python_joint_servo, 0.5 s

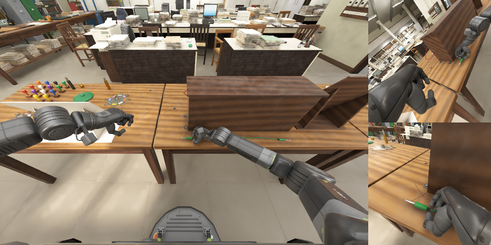R joints 44 34 -66 91 37 -39 66, 514 -52 -4, -3 51 -86, 100 5 0, 6, tips 18 32 106, 18 62 108, 6 43 74, -10 40 66, -21 39 59. L joints 114 81 -121 128 70 -31 22, 419 243 209, 22 -15 -96, -79 56 -26, 7, tips 18 -31 106, 18 -63 108, 6 -43 74, -10 -40 66, -21 -39 60. Torso joints 319. Base. Head 0 46. Camera 82 1 610, 68 0 -73, 0 -100 0
right.servo_j([0.767, 0.599, -1.160, 1.589, 0.647, -0.684, 1.146])
right.gripper.move(0.006)
right.move_thumb(0.018, 0.032, 0.106)
right.move_index(0.018, 0.062, 0.108)
right.move_middle(0.006, 0.043, 0.074)
right.move_ring(-0.010, 0.040, 0.066)
right.move_little(-0.021, 0.039, 0.059)
left.servo_j([1.990, 1.419, -2.107, 2.240, 1.222, -0.539, 0.383])
left.gripper.move(0.007)
left.move_thumb(0.018, -0.031, 0.106)
left.move_index(0.018, -0.063, 0.108)
left.move_middle(0.006, -0.043, 0.074)
left.move_ring(-0.010, -0.040, 0.066)
left.move_little(-0.021, -0.039, 0.060)
torso.move(0.319)
base.move(0.000, 0.000, 0.000)
head.move(0.001, 0.800)

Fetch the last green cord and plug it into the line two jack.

right.servo_j([0.764, 0.597, -1.161, 1.586, 0.645, -0.685, 1.148])
right.gripper.move(0.000)
right.move_thumb(0.018, 0.036, 0.106)
right.move_index(0.019, 0.053, 0.108)
right.move_little(-0.021, 0.039, 0.060)
left.servo_j([1.990, 1.419, -2.107, 2.240, 1.223, -0.539, 0.383])
left.move_little(-0.021, -0.039, 0.059)
